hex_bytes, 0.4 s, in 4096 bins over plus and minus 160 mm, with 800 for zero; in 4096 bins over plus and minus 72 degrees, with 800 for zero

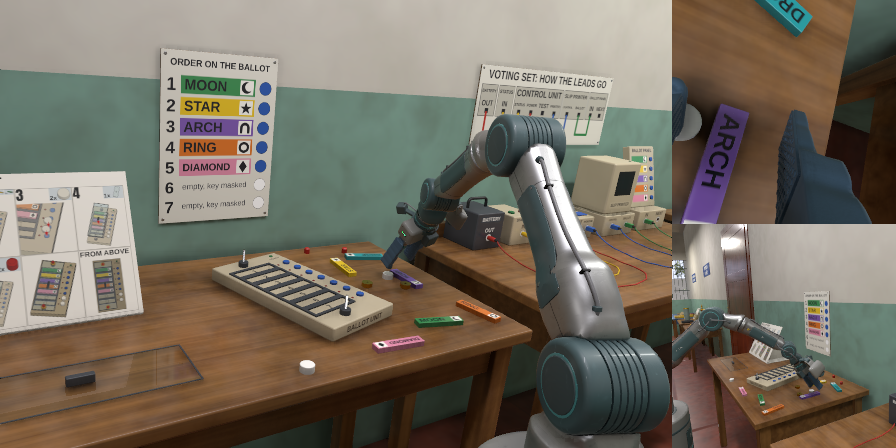R 240 494 1461, -13 81 57, 82 -24 52, 62. Base. Camera 551, 3 28 96, 100 -10 0

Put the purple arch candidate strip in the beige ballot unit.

6AE7327448077E98014EF800800800
